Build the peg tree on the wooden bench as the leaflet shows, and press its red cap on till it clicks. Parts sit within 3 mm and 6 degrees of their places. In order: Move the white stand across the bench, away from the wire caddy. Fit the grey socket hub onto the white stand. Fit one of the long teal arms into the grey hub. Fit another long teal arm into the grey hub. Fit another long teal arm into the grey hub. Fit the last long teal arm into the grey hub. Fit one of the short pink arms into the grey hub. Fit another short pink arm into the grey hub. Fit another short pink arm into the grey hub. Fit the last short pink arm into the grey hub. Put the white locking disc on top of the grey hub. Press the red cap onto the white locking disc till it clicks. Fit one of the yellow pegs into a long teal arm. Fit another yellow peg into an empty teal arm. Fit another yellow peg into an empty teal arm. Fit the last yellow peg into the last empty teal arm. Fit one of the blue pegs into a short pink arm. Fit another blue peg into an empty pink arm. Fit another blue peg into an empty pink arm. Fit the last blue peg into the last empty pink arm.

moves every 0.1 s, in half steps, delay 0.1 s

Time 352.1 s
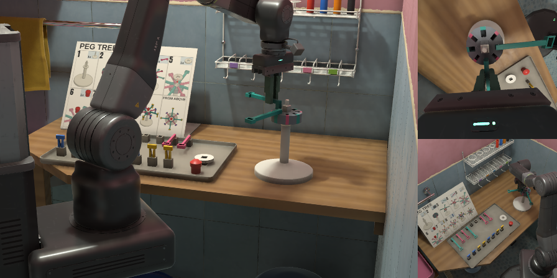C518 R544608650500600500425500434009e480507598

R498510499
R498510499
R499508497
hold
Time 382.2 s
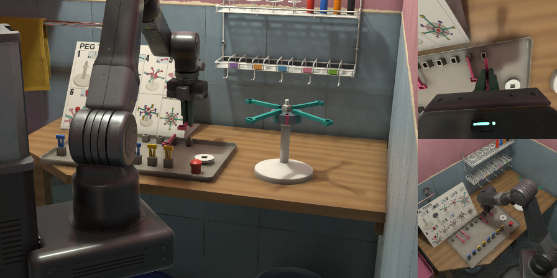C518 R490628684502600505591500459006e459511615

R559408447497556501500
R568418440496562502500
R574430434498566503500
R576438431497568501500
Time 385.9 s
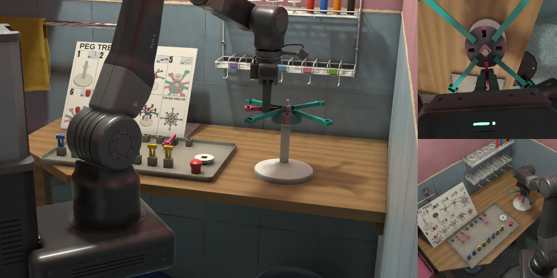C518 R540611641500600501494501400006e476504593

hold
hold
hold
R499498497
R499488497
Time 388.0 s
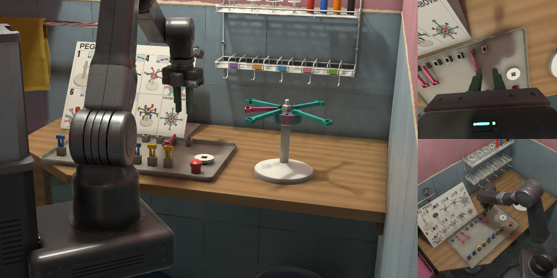C518 R481628686503600505593499463024e455511615

R463572527502478501500
R480558514502488501500
R492540505
R497520501
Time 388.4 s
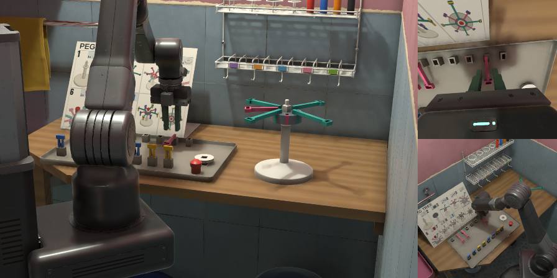C518 R475641690501600506596500473024e453517624

hold
R499500497
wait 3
R501512498
R501524498
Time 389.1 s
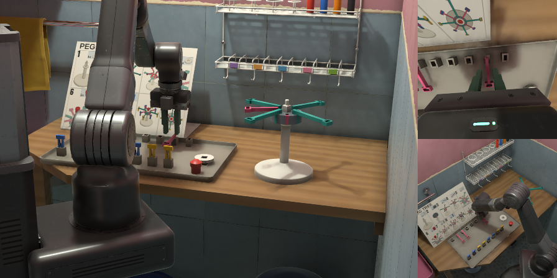C518 R475642690501600506596500473024e453518625

R501528498
R501522498500500500476
R501512498
hold
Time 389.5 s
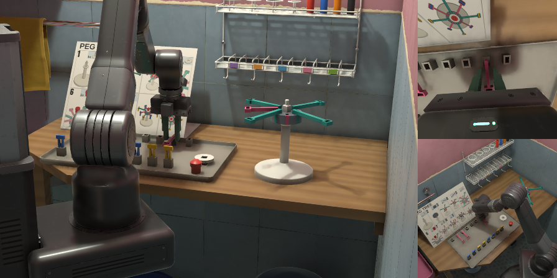C518 R475648690501600506596500473024e454520629

R499498497
hold
hold
hold
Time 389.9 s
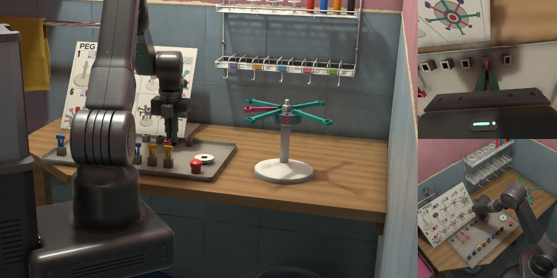C518 R475648690501600506596500473006e453520628

R499496497
R499490497
R499474497
R500454496500498500500
R509434493500492500500
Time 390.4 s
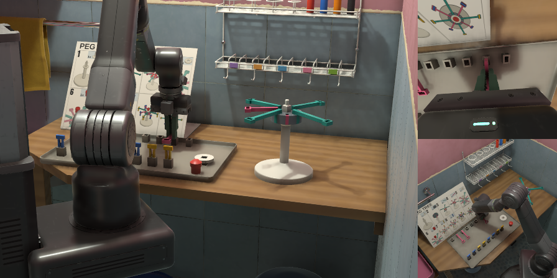C518 R475643690501600506596500474006e453517625

R520418486500484500500
R539410477500474500500
R557408466498464499500
R571414459498456499500
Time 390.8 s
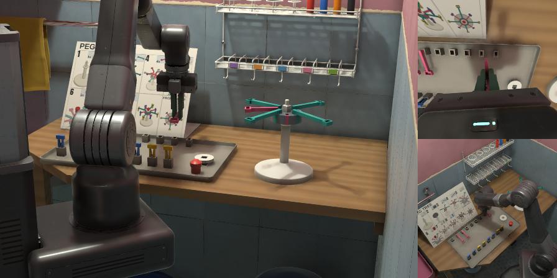C518 R483624685500600506600500492006e456509613

R579422454498450499500
R582430451497446498500
R586434449497444498500
R589440448497442498500
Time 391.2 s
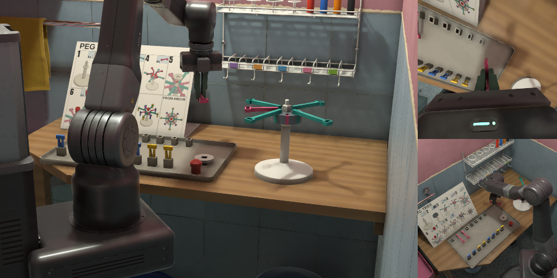C518 R499610677499600505596500526006e460506604

R593446446498440499500
R595450445498438499500
R596454443497438498500
R596460443498438496500
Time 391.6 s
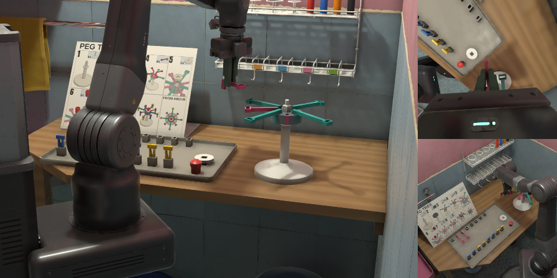C518 R522597664498600502571500570006e468504596

R598466444499440497500
R601472444499444497500
R602478442498448496500
R603488440498452496500
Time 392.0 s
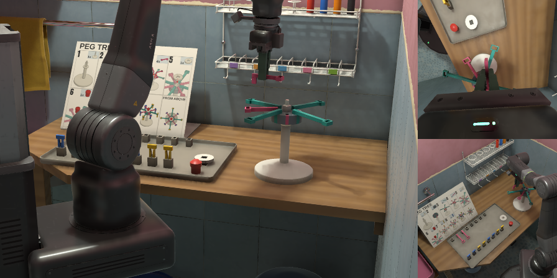C518 R544591652499600501536500593006e477505595

R600500441499456497500
R589522448501464498500
R572540457499472497500
R544548473499484497500
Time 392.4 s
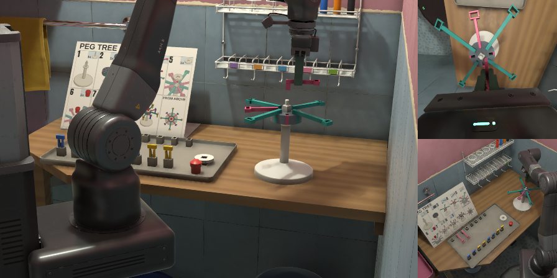C518 R562594642499600500511500599006e485508595

R519546488
R505534496
R499522497
R497514498
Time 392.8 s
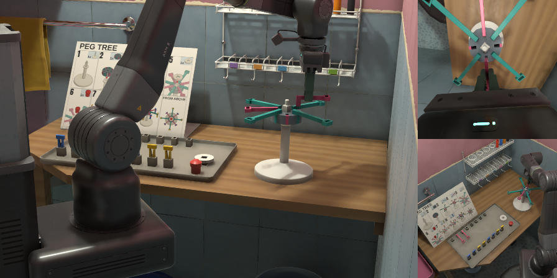C518 R566603639500600500506500600006e491511596

R498508499
hold
R498500499
hold
hold
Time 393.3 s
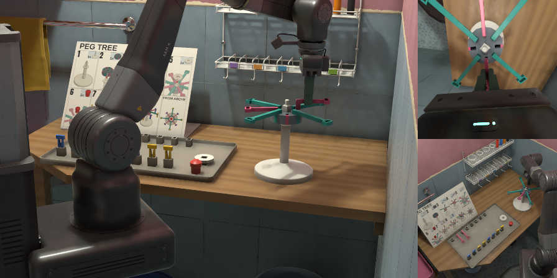C518 R566605639500600500506500600006e491512597

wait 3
R498500499
R498504499501500503500
R498508499
R499508497
R499508497
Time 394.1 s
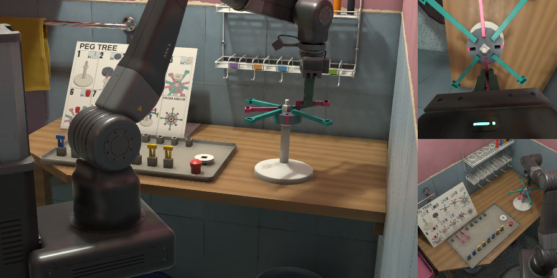C518 R566606639499600500506500600006e492512597

R499510497
R498510499
R498510499
R498510499
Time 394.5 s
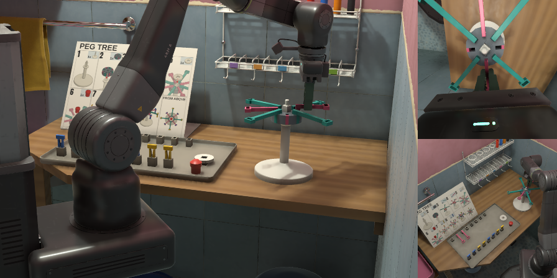C518 R566609639499600500506500600006e493513598

R498510499
R498508499
hold
R499500497
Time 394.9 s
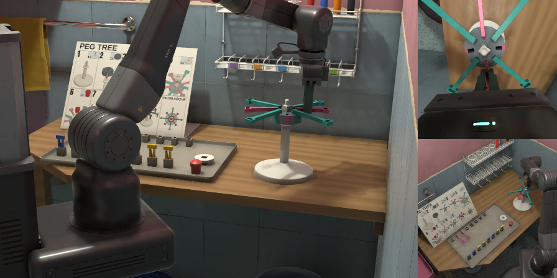C518 R566611639499600500506500600006e493513598

hold
hold
R498498499500500500518
hold
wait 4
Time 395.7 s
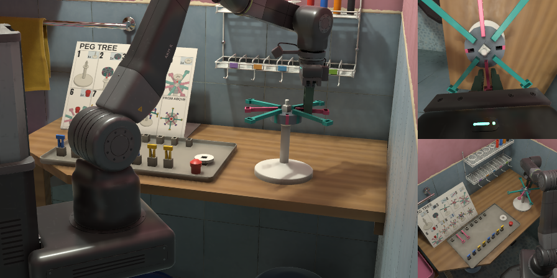C518 R566611639499600500506500600024e493513598

R499496497
R499484497
R496464500500498500500
R483436506500494500500
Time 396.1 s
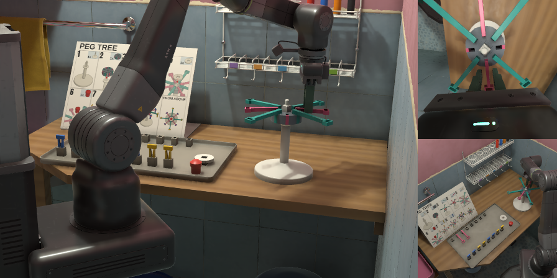C518 R566607639499600500506500600024e492512597

R466418515501490498500
R434420528501484498500
R408436541498478499500
R392458550498474499500
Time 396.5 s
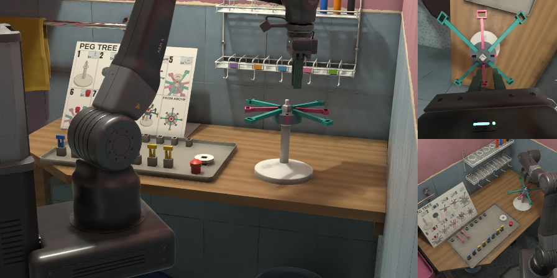C518 R553591645500600500494500600024e481506594

R386478551500472500500
R383492552501472498500
R383502552501470498500
R383510552500466500500
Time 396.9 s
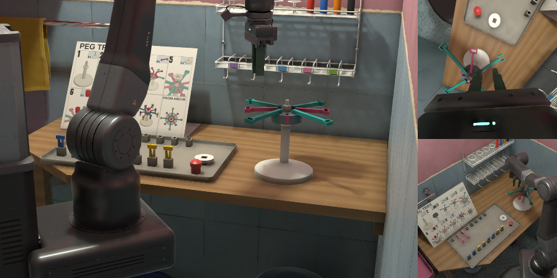C518 R531589655502600500476501597024e471503592

R385516553502464501500
R385520553503464499500
R386524551503464499500
R388530552503464499500
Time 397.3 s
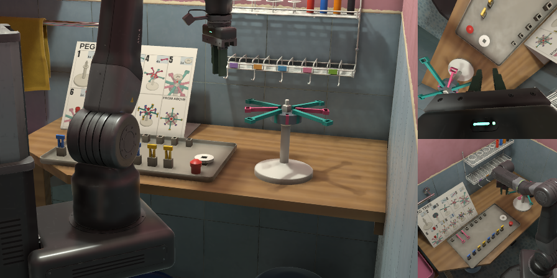C518 R503593669503600501448500585024e459501593

R389534550502464501500
R390538551502464501500
R392542550503464499500
R392544550503464499500
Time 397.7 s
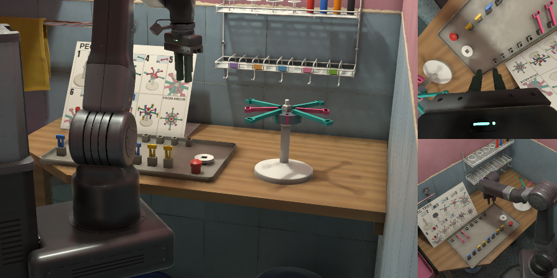C518 R479602680503600503427501568024e452503599

R392548550503466499500
R394552549502468501500
R397558548502470501500
R400564547502470501500
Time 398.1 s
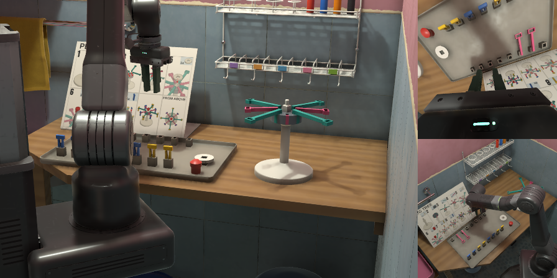C518 R456613691503600504412501548024e444507609

R403570545502472501500
R411578540504476500500
R422582537504480500500
R441580528502486501500
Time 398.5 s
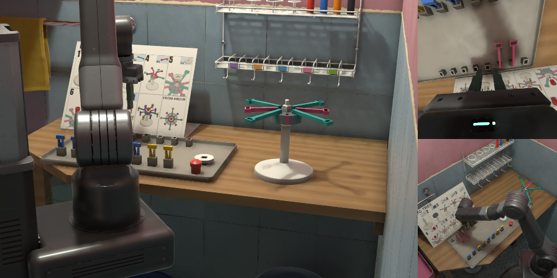C518 R436629699503600506405501531024e434516622

R464570518502492501500
R483552509502496501500
R493534503
hold
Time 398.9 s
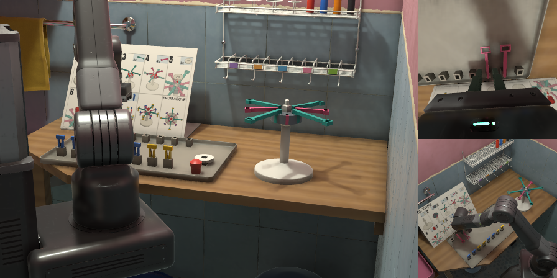C518 R431641702502600506404501527024e430522629

hold
hold
R501500498
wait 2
R504500498
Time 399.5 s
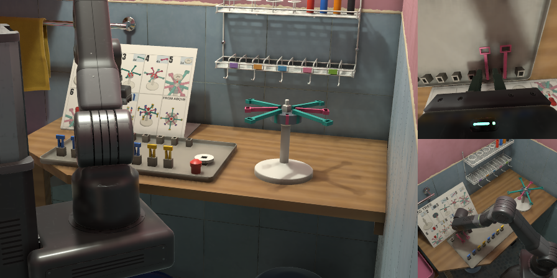C518 R431642702502600506404500527024e430522629

hold
hold
hold
R501512498
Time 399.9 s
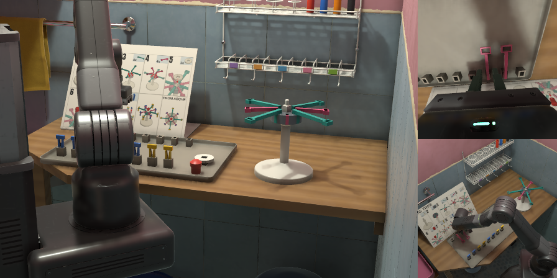C518 R431642702502600506404500527024e431522629

R501524498
R501528498
R501522498500500500476
R501512498
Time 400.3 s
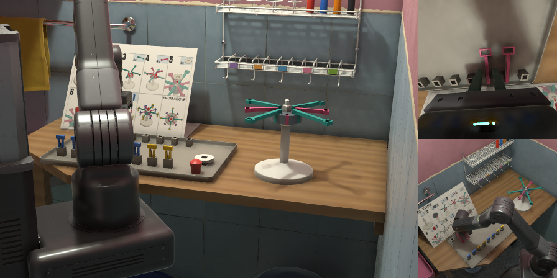C518 R431647702502600506404500527024e430524631

hold
R501498498
hold
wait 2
R501496498
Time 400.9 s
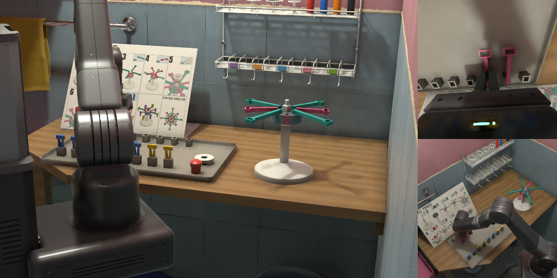C518 R431648702502600506404500527006e430525632

R501492498
R501474498
R502454497500502500500
R512432491500512500500
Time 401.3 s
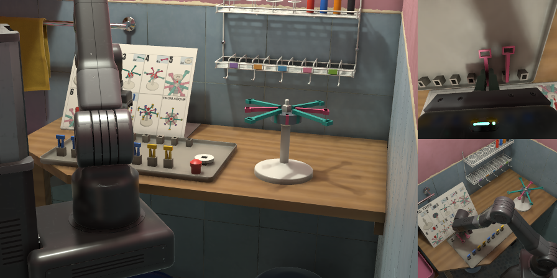C518 R431643702502600506404500527006e431522629

R529416487500524500500
R554410479499540502500
R577414469499554502500
R592424462497564501500
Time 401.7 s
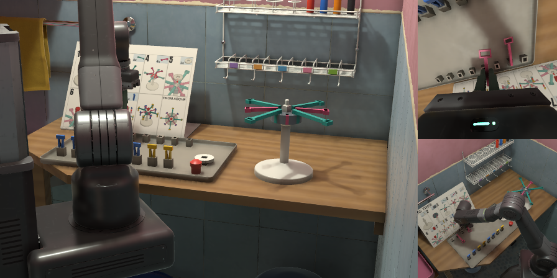C518 R442624698503600505415499553006e438513618

R600434457497572501500
R605444456497578501500
R608450455497582501500
R608456455497586501500
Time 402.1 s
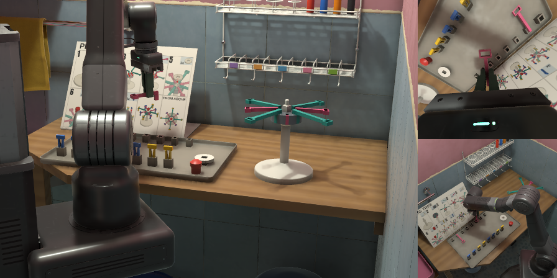C518 R462613690503600503451499587006e445508611

R608460455500588500500
R607466457500588500500
R605470456499588502500
R607472457499588502500
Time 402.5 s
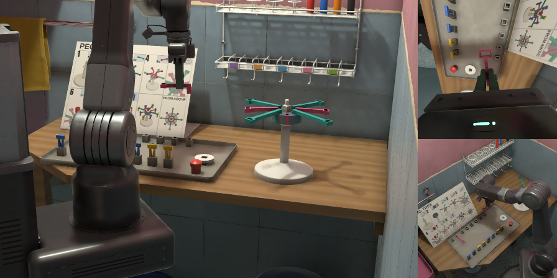C518 R488604679502600500523500597006e456504602

R610474456500586500500
R612476452500586500500
R612478452500586500500
R614482454500582500500
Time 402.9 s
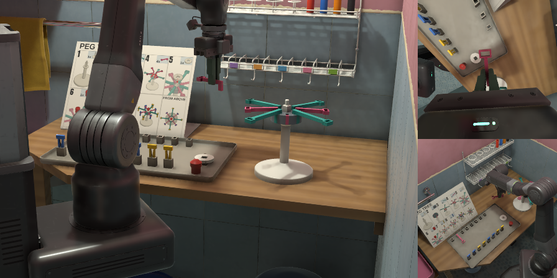C518 R512599670501600499578500563006e464504599

R616486453502576501500
R616490453503570499500
R615494452501564498500
R605502456500554500500
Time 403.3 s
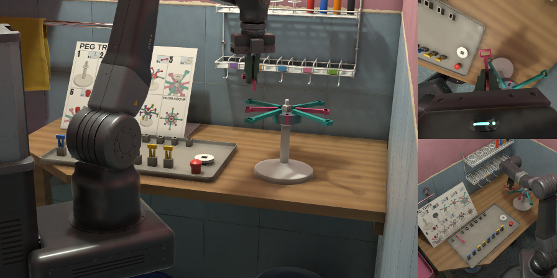C518 R534597661500600500598500520006e472506599

R596512459500542500500
R571522470501524498500
R544528480
R518526490
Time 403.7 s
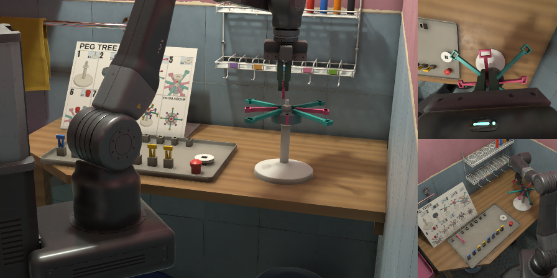C518 R554601654500600500600500494006e484510601

R502522497
R498514499
R498508499
hold
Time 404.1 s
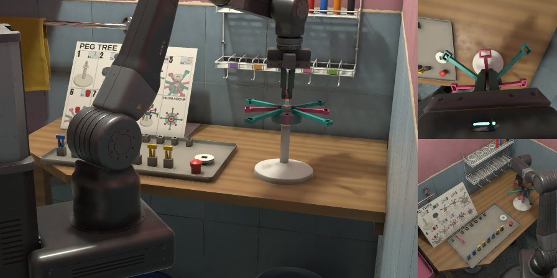C518 R554605653500600500600500494006e485511602

hold
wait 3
R497496498
hold
hold
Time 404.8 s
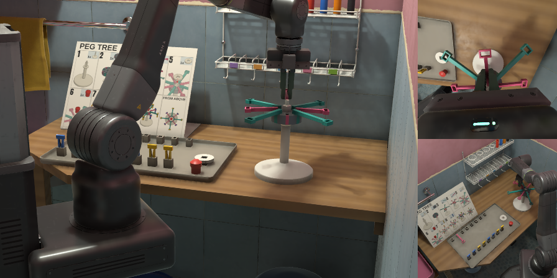C518 R554605653500600500600500494006e485511602

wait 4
R498500499
R498504499
R498508499497500501500
R499510497
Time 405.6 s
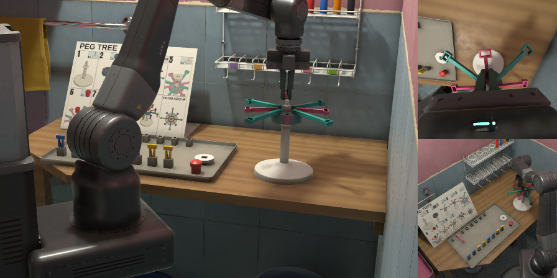C518 R554606654500600499600500494006e486511602

R499510497
R499510497
R498510499
R498510499
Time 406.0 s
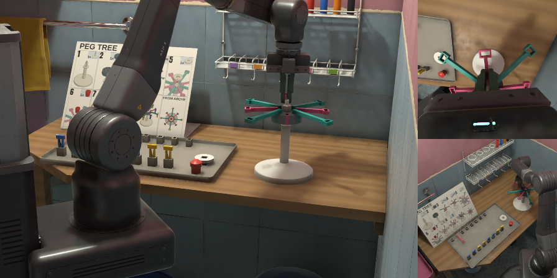C518 R554608654500600499600500494006e486512603

R499510497
R499510497
R499508497
hold
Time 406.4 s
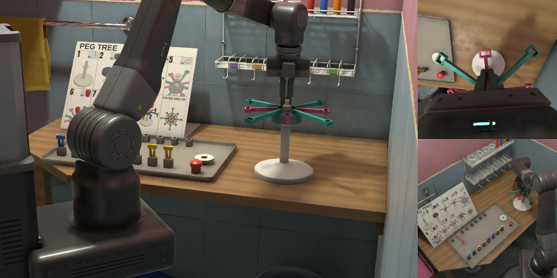C518 R554611653500600499600500494006e487513604

hold
hold
R498500499502500501518
hold
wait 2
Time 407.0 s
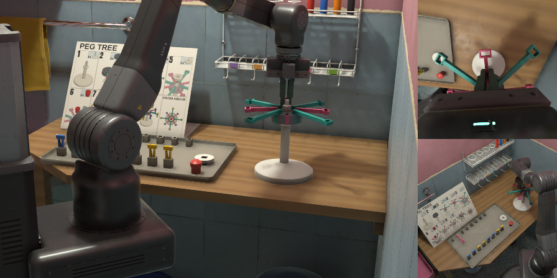C518 R554611653499600499600501494012e487513604

hold
hold
R499492497
R499482497
R493466500
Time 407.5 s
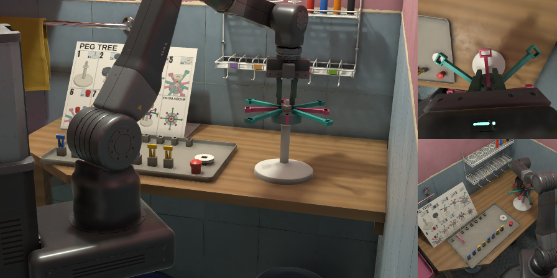C518 R554610653499600500600501494024e487512603

R474446508501502498500
R450436517
R417446530500502500500
R392466541500504500500
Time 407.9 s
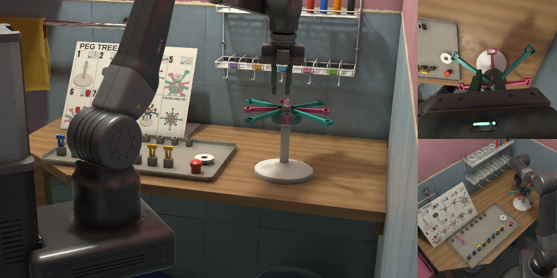C518 R546599656500600500600500493024e478507600

R380482545502504501500
R378494544502504501500
R378502544502506501500
R378508544502506501500
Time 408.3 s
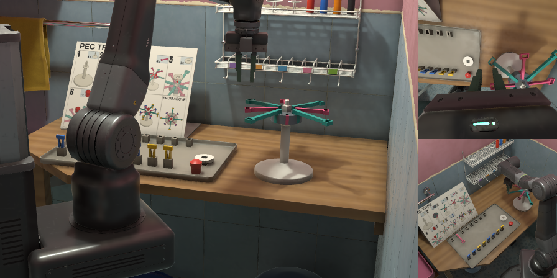C518 R521596666500600500599500490024e466504598

R380514545502506501500
R380518545503506499500
R381520543504506500500
R381524543503506502500
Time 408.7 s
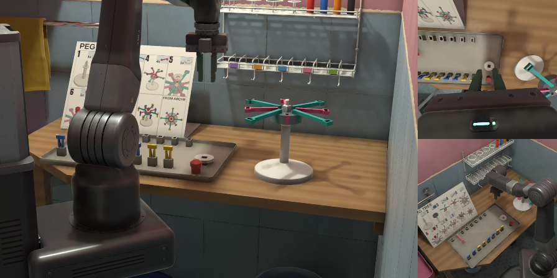C518 R494599677501600502599499485024e457503599

R383528544503506502500
R385532545502506501500
R387536542502506501500
R387540542504506500500
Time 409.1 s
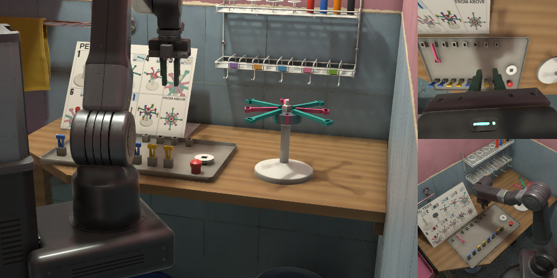C518 R469606686501600503598499480024e448505605

R387542542
R388548543502504501500
R393554543502506501500
R398562539502506501500
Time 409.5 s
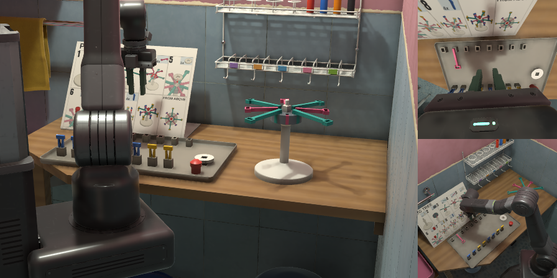C518 R447615695502600504597499477024e441509612

R401570537503504502500
R413576532
R436576525502502501500
R459570518
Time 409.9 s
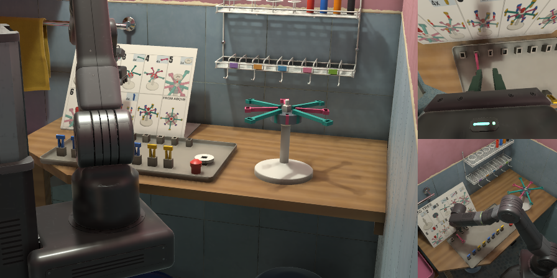C518 R424632703502600505597500474024e427520626

R480552509
R492532502502500501500
R501514498
hold
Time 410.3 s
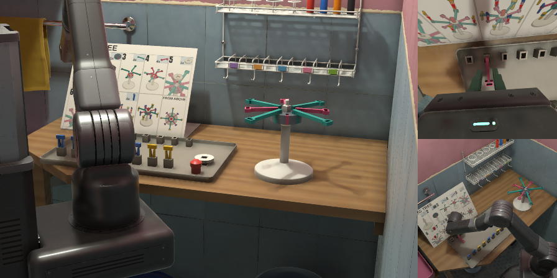C518 R419642705502600506596500473024e425524630

hold
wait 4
R503500499
hold
hold
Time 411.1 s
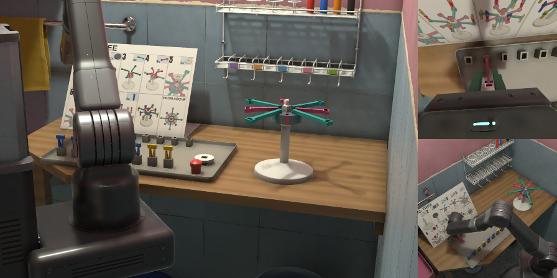C518 R420642705501600506596500473024e425524630

hold
R501512498
R501524498
R501528498
R501522498500500500476
